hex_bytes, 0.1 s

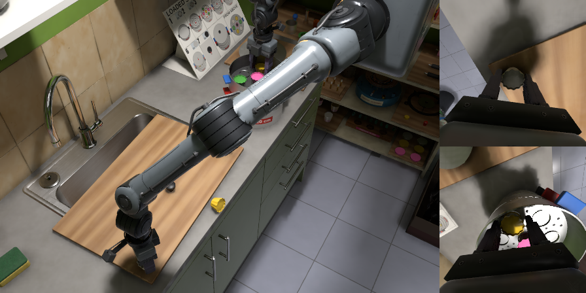R 135 980 1266, -1 100 0, 78 0 -62, 54. L -215 1098 570, 0 100 0, -47 0 88, 46. Base. Camera 1138, -1 74 67, 100 1 0

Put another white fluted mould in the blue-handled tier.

8008008008008008005F5800800800800800800E7D800800800
